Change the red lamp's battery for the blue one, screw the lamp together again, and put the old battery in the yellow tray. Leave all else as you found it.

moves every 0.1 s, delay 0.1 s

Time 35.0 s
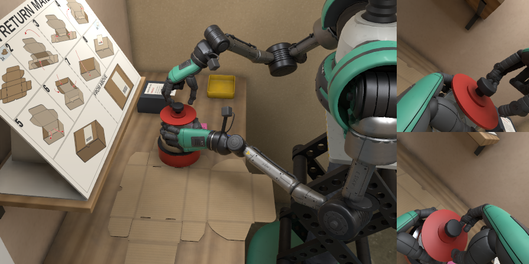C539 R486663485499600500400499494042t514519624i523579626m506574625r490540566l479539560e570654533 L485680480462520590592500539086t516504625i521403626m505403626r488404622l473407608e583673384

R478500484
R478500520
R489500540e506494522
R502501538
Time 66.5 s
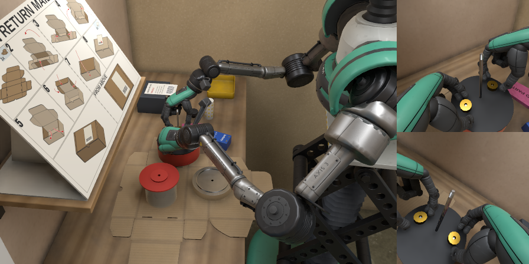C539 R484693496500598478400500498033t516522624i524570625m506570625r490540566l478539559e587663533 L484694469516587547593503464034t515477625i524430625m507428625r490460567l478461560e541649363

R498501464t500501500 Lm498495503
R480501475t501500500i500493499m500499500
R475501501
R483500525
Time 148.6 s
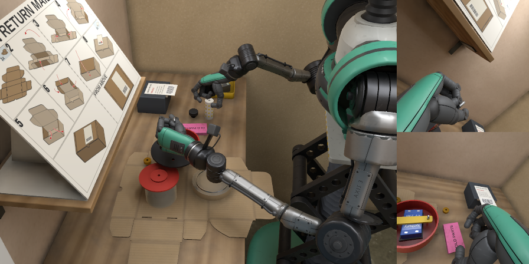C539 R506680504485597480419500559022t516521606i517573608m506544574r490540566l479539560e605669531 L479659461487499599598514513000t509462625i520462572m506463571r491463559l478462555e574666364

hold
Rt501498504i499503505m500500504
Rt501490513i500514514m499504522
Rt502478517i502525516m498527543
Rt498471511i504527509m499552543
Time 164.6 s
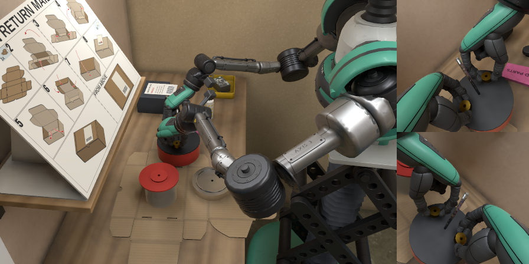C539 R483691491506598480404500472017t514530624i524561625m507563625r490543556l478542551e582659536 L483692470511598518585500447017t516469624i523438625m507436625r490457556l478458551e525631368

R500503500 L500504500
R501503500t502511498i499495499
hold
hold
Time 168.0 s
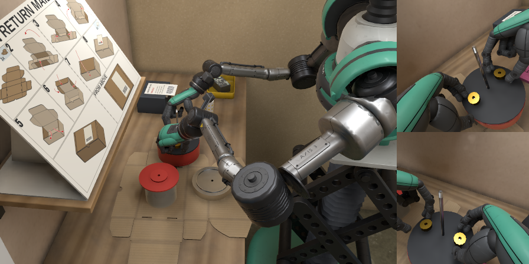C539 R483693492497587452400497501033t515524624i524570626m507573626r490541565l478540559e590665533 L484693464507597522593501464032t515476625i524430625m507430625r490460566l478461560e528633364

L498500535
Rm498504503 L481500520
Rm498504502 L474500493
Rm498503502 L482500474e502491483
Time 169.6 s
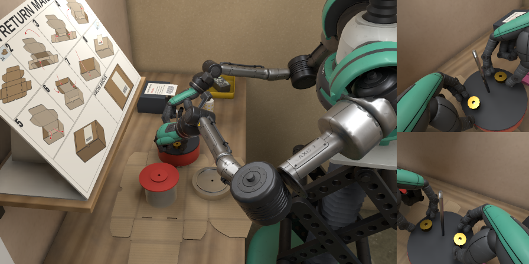C539 R483693492497587451400497501033t515524624i524570626m506572626r490541565l478540559e590665533 L482693465507597522593501464033t515477624i524430625m506430625r490460566l478461560e528634365

L498500534
Rm498498502 L481501520
L474500493
L483500474
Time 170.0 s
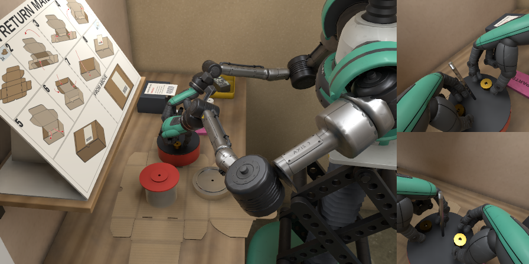C539 R483693492497587451400497501033t515523624i524570626m506572625r490541565l478540559e590665533 L483694474508597521593501464032t515476624i524430625m506429625r490460566l478461560e525636373

Rm498497501 L500500468
L516500478t494494499e509495477
L524501507
L517501531t500499500
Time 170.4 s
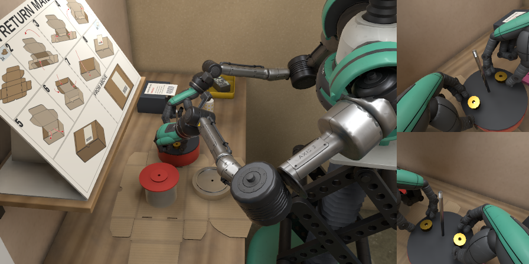C539 R483693492497587451400497501033t515523624i524570626m506572626r490541565l478540559e590665533 L482693465507597522593501464033t515477625i524430625m506430625r490460566l478461560e528634365

Rm499497501 L499501535
L481501520
Rm499497500 L474500493t500501500
L482500474
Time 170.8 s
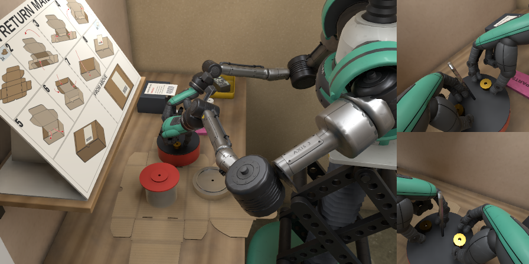C539 R483693492497587451400497501033t515523625i524570626m507571626r490541565l478540559e590665533 L483694474508597521593501464032t515476625i524430625m506430625r490460566l478461560e526636373

L501500468e507492473
Rm498496500 L516500477t493494499
L524501507t498496499
Rm498496501 L517500531t500499500
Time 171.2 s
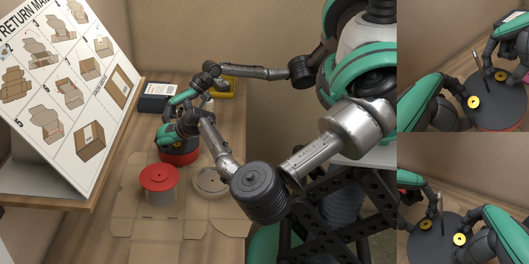C539 R483693492497587451400497501033t515523624i524570626m507571625r490541565l478540559e590665533 L482694465507597522593501464033t515478625i524430625m506430625r490460566l478461560e528634365

Rm498496501 L499500535
L481501520
L474500493
L483500474e502490483
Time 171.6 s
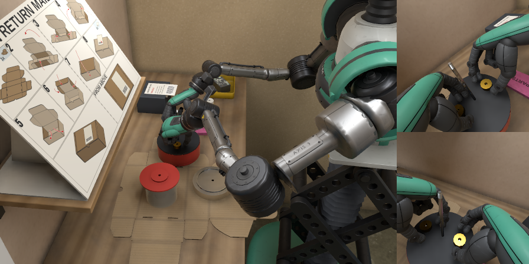C539 R483693492497587451400497501033t515523625i524570626m507571625r490541565l478540559e590665533 L483694474508597522593501464033t515477625i524430625m506429625r490460566l478461560e526636373

L501500468
L516500478t494493499
Rm498496501 L524502507t498496499
L517501530t500499500
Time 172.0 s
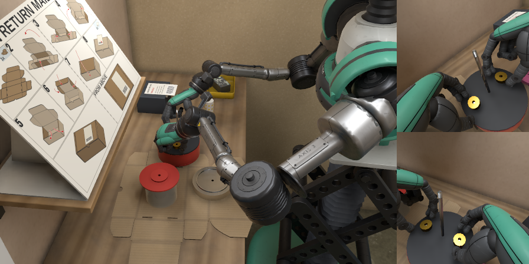C539 R483693492497587451400497501032t515523625i524570626m506571625r490541565l478540559e590665533 L482694465508597522593501464033t515477625i524430625m506430625r490460566l478461560e528634365

L499500534
L481500520
L474500494e495492502
Rm498497501 L483501474
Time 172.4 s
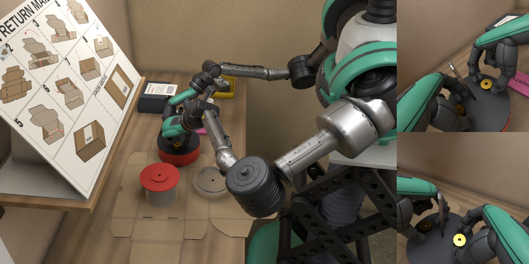C539 R483693492497587451400497501033t515523625i524570626m506570625r490541565l478540559e590665533 L483694474508597522593501464032t515476625i524430625m506429625r490460566l478461560e526637373

L501500468
L516500477t493494499
L523501507
L517501531
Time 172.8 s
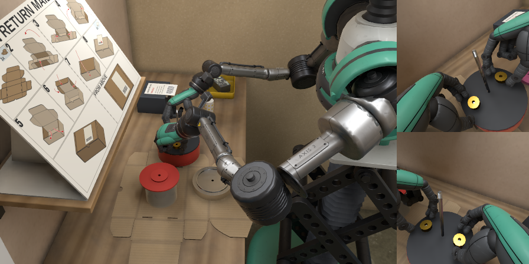C539 R483693492497587451400497501032t515523625i524570626m506570625r490541565l478540559e590665533 L482693465507597522593501464033t515477625i524430625m506430625r490460566l478461560e528634365

Rm499498501 L499501535t501500500
L481501520t501500500e489498522
Rm499499501 L474500493
L483500474
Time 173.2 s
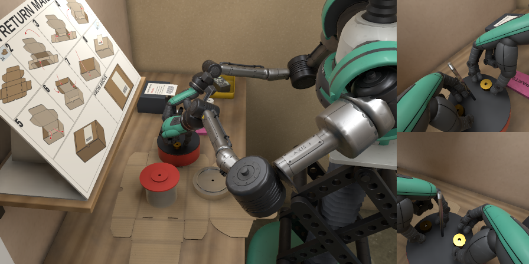C539 R483693492497587451400497501033t515523625i524570626m506570625r490541565l478540559e590665533 L483694474508597522593501464032t515477625i524430625m506430625r490460566l478461560e526636373

L501500468
L516500477t492494499
L523501507t497496499
L517501531t499499500
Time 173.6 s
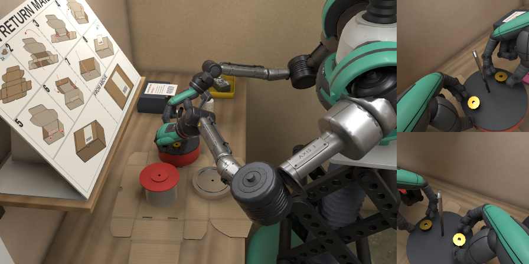C539 R483693492497587451400497501032t515523625i524570626m506570625r490541565l478540559e590665533 L482694465507597522593501464033t515477625i524430625m507430625r490460566l478461560e528634365

L499501535t501500500e489504529
Rm498500501 L481501520i500503500
L474500493
L483500474
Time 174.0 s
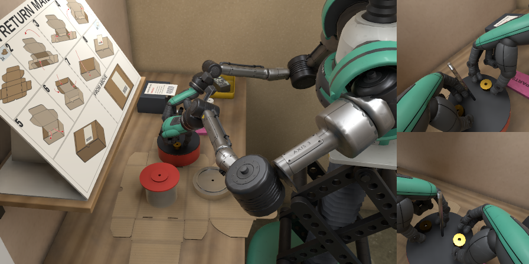C539 R483693492497587451400497501033t515523625i524570626m506570625r490541565l478540559e590665533 L483694475508597521593501464032t515476624i524430625m506430625r490460566l478461560e526636373

L501500468
L516500477t493494499
L523501507
Rm499499502 L517501530t499499500e493507521
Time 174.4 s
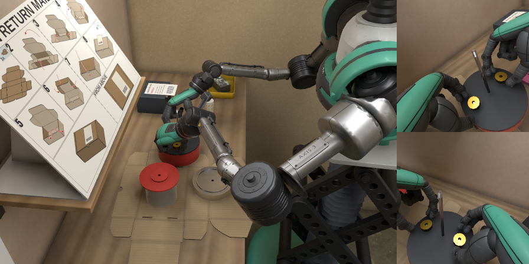C539 R483693492497587451400497501032t515523625i524570626m506571624r490541565l478540559e590665533 L483694465507597522593501464032t515477624i524430626m507430625r490460566l478461560e528635365

L499501534t501500500
Rm499500503 L481500520
L474500494
L481500475
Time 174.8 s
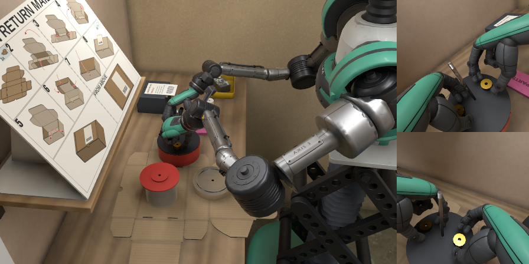C539 R483693492497587451400497501033t515523625i524570626m506570625r490541565l478540559e590665533 L483694474508597521593501464032t515476624i524430626m506430625r490460566l478461560e526636373

L494501471
L504500480t492494499
L510501501t496495499
L509501515t499499500
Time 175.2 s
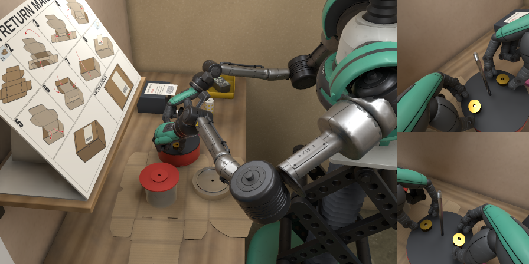C539 R483693492497587451400497501032t515523625i524570626m506570626r490541565l478540559e590665533 L480694466508597522593501464033t515478624i524430626m506430625r490460566l478461560e528635366

L506500516t501500500
hold
Rm498501502
Rm498501501
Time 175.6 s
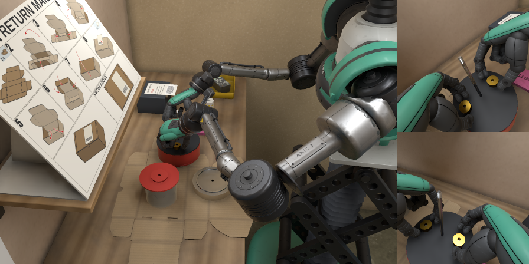C539 R483693492497587451400497501032t515523625i524570626m506570626r490541565l478540559e590665533 L483694470508597522593501464032t515476624i524430626m506430625r490460566l478461560e527636369

L498501499
L495501491499501500500
Rm498501502 L493501482499503500500e502491486
L500500483e504491484
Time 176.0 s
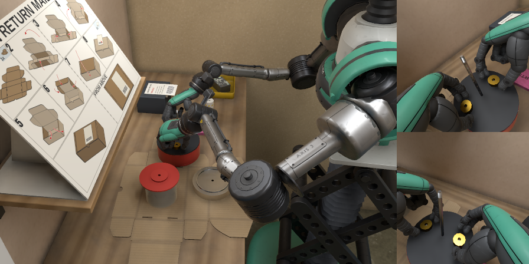C539 R483693492497587451400497501032t515523625i524570626m506571625r490541565l478540559e590665533 L482694469508597521593501464032t515476624i524430626m507430625r490460566l478461560e527636368

L509501493
L516501515
L514501533
Rm499502502 L500501535
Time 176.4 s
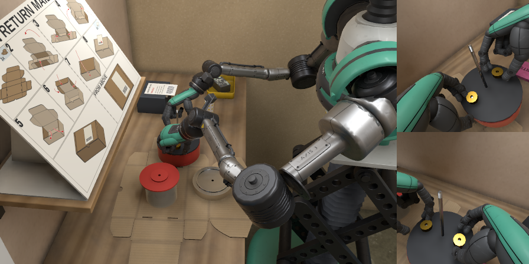C539 R483693492497587452400497501032t515523625i524570626m506570625r490541565l478540559e590664533 L484694465507598521593501462033t515476624i523428626m506430625r490460566l478461560e528634365

L481501520
L474500494
L482500475e502491483
L500500469e507492473
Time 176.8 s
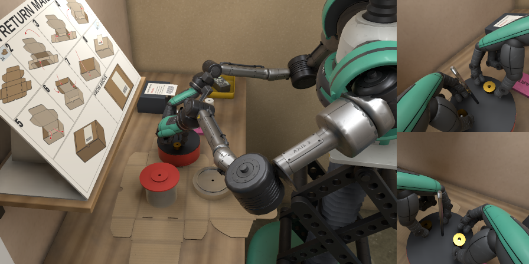C539 R483693492497587451400497501033t515523625i524570626m507571625r490541565l478540559e590665533 L481694474509597521592500461033t518478625i524430626m506430625r490460566l478461560e526636373

L515500477t493494499e510496475
L523502506t497497500e504504497
Rm498502503 L517501530t500499500
L500501535t501500500
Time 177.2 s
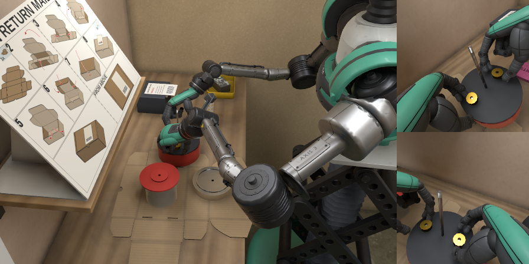C539 R483693492497587452400497501032t515523625i524570626m506570625r490541565l478540559e590665533 L484694465507598521593501462033t514477624i524428626m507430625r490460566l478461560e528634365

L482500520
L474500494
L481500474
L499501469
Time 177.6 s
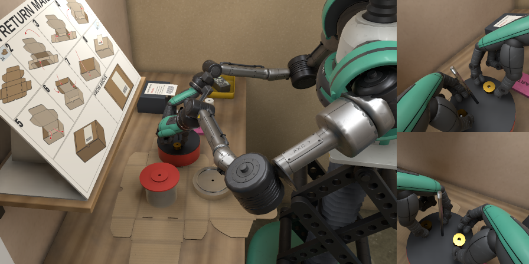C539 R483693492497587451400497501032t515523625i524570626m506570625r490541565l478540559e590665533 L481694474508597521592500461033t517478625i524430626m506430625r490460566l478461560e526636372

L515501476t492495499e510496475
L524501506e503502497
Rm498503502 L518501530t499499500e494507519
L500501535t501500500
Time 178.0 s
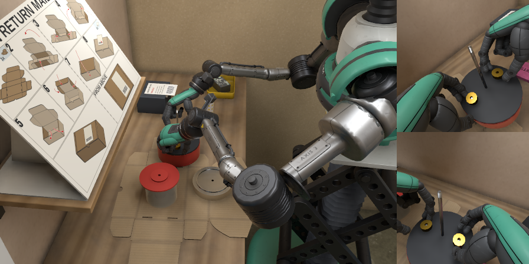C539 R483693492497587452400497501032t515523624i524570626m506570625r490541565l478540559e590665533 L484694465507598521593501462033t514477624i524427626m506430625r490460566l478461560e528635365

L481501520
L474500494
L481500475
L499501469
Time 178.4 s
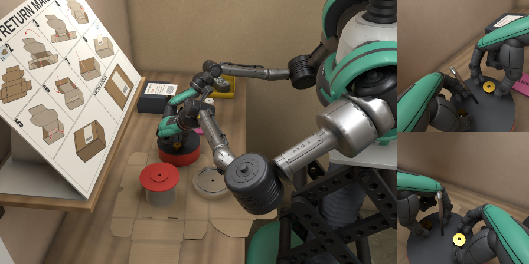C539 R483693492497587451400497500032t515523625i524570626m506571625r490541565l478540559e590665533 L481694473508597521592500461033t518478624i524430626m506430625r490460566l478461560e525636372

Rm498503502 L515501477t492495500
L524501506t497497500
L517501529e495507519
L500501535t501500500e489504527
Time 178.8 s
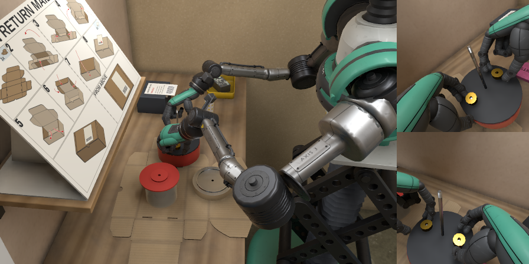C539 R483693492497587452400497501032t515523624i524570626m506570625r490541565l478540559e590665533 L484694465507598521593501462034t514477625i524426626m506430625r490460566l478461560e529635365

L481501521
Rm499504503 L474501494
L480500475
L493500471
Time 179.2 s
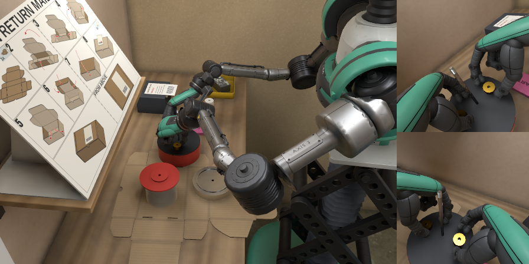C539 R483693492497587451400497500032t515523625i524570626m507571625r490541565l478540559e590665533 L481694473508597521592500461033t518478625i524430626m506430625r490460566l478461560e525636372

Rm498504503 L503501479t491496499
L510501501t495495499
L510501516t499499500
Rm498504503 L506501516
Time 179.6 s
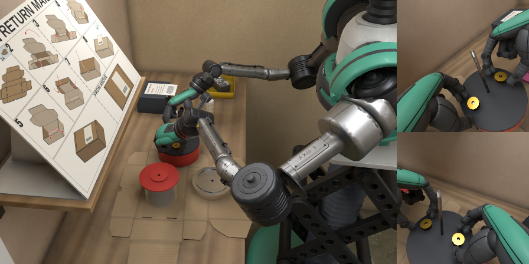C539 R483693492497587451400497501032t515523624i524570626m507570625r490541565l478540559e590665533 L481694466508597521592501462032t514477624i524430626m507430625r490460566l478461560e528635366

Lt501500500
Lt501500500
Rm497504503
L498501500501500499500
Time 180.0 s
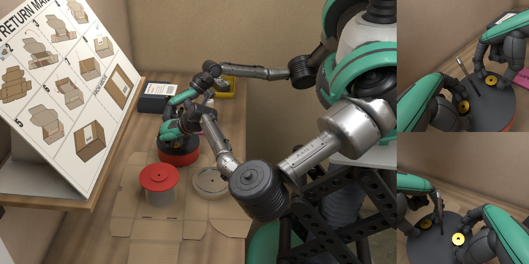C539 R483693492497587451400497501032t515523624i524570626m507570625r490541565l478540559e590665533 L483694470508597521592501461032t515476624i524430626m507430625r490460566l478461560e527636369

R501509501506499497500 L498502499505500498500m500499500
R501507500511499497500 L498505498510500496500e505499489
R501505499514499498500m498505502 L498507497513500495500
R501503499515499498500 L498509497513500494500
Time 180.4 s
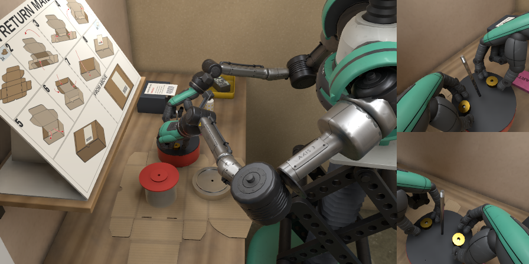C539 R483693492498590457400497499032t515523624i524570626m506571626r490541565l478540559e589664533 L483694470510596528592501462031t515477624i524430626m507431624r490460566l478461560e528636366

R501502499514499498500 L499510497512500494500m499498502
R500500499512499499500 L499511497510500495500m499497503
R499500500507499499500m500501501 L500511498506500496500m499496503
R499501500503499499500m500500499
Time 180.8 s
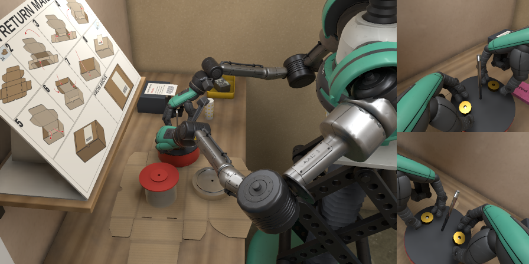C539 R484692491499597475400499498034t515524624i524570626m504574627r490541565l478540559e586664533 L482694469516588544592502461031t515477625i524430626m506433623r490460566l478461560e531636362

Rm500499499 L502511499m499493504
Rm500498499
R498500501 Lt499499500m499492505
Rm501498499 Lm499491505
R499500494500502500500m502498499 Lm499490506
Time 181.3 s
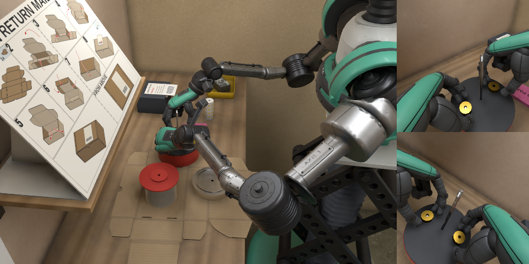C539 R484693492500597478400500497033t515524624i524570626m505573626r490541565l478540559e586663533 L482694469517587546592502462030t515477625i524430626m506433623r490460566l478461560e531636361

R500500484500505500500
R504500481500506500500 Lt500501500m499489506
R510501489 Lm499488505
R512502507 Lm499487505
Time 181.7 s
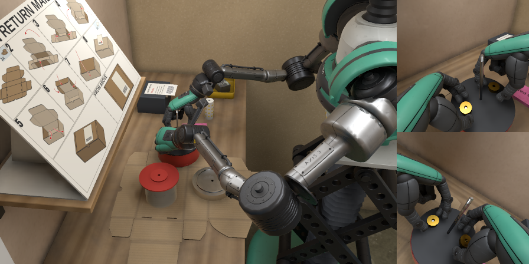C539 R484692487499597478400499502032t515524624i524570626m507571625r490541566l478540559e586665530 L482694469517587546592503462030t515476625i524430626m506433624r490460566l478461560e531636361

R506501531 Lm499487505
R494502535m499496499 Lm499486505
R478502521m498491498 Lm499486505
R474501496i498494499m499497500 Lm499485505
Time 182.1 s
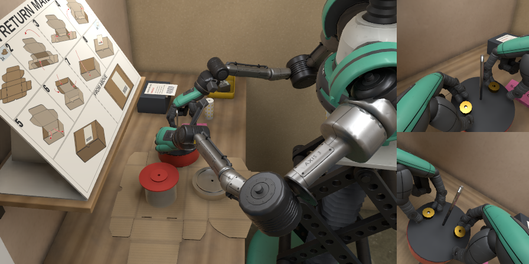C539 R487692494498597478400499503035t515524624i525575626m507573626r490541566l478540559e589664534 L482694469517587547592503462031t515477625i524430626m506432624r490460566l478461560e531636361

R483500474
R502500470m500501500 Lm499484505
R520501479i500501500 Lm499483505
R523502503t504505500i500501500 Lm499483505
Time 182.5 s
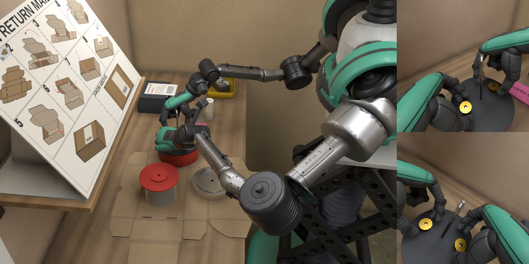C539 R482692488499597478400500503035t512519625i523570625m506570625r490541566l478540559e583664529 L482694469517587546592503462031t515477625i524430626m506432625r490460566l478461560e531636361

R513502529t501501500 Lm499483505
R495501535m500497499 Lm499483505
R478502521i500498500m500491498 Lm498483505
R474501497i499493499m500497500 Lm498482505
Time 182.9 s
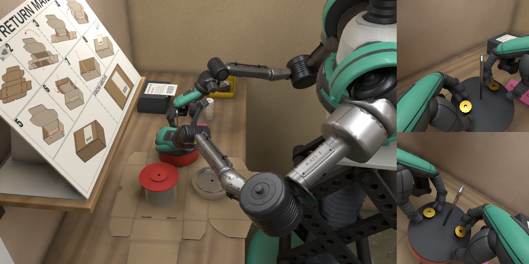C539 R487692494498597478400499503036t515524625i524576626m506573626r490541566l478540559e589664534 L482694469517587547592503462032t515477625i524430626m506431625r490460566l478461560e531636361

R482500474i500498500
R501500470m500501500
R519501479 Lm499481505
R523502504t503505500
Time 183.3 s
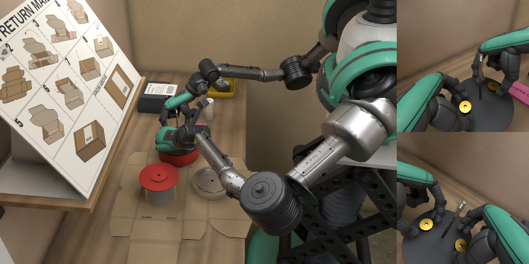C539 R481692488499597478400500503035t513520625i524570626m506570625r490541566l478540559e583664529 L482694469517587546592503462032t515477625i524430626m506431625r490460566l478461560e531636361

R514502530t501501500 Lm499481505
R495502535 Lm499481505
R477502521m499491498
R474501497
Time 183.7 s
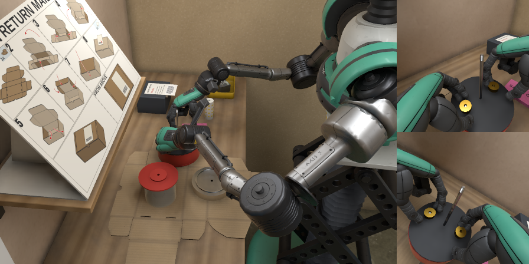C539 R487692494498597478400499503036t515523625i525575626m507573626r490541566l478540559e589664534 L483694469517587547592503461032t515477625i524430626m507429625r490460566l478461560e531637361

R483500474m500499500e481498486
R501501470
R519501479
R523502504t503504499
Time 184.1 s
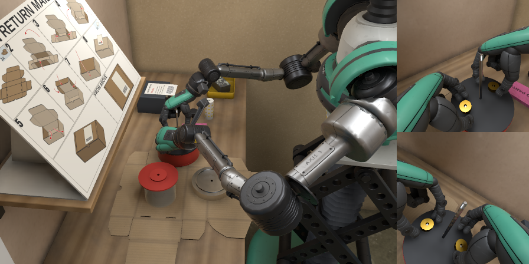C539 R482692488499597478400500503035t513520625i524570626m507570625r490541566l478540559e583663530 L483694469517587546592503462033t515477625i524430626m507429625r490460566l478461560e531636361

R513502530t500501500
R494502535
R478503521m498492498 Lm498484505
R474501497
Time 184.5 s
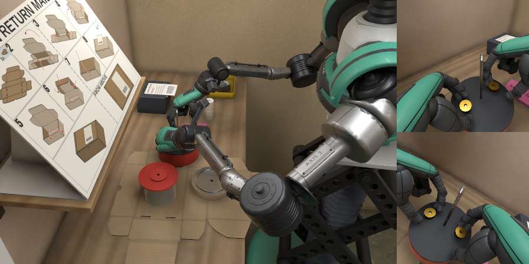C539 R487692494498597478400499503036t515523625i525575626m507572626r490541566l478540559e589664534 L483694469517587547592503461033t515477625i524430626m507428625r490460566l478461560e532636361

R482500474 Lm498484505
R501500470 Lm498484505
R519500480t505506499
R523501504
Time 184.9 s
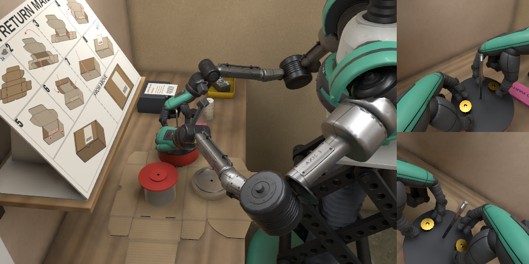C539 R482692488499597478400500503035t513520625i524570626m506570625r490541566l478540559e583663530 L482694469516587547592503462033t515477625i524430626m506429626r490460566l478461560e531636361

R513502530t501501500 Lm498485504
R494502535m500498500
R478503521m499491498
R474502496m500497499
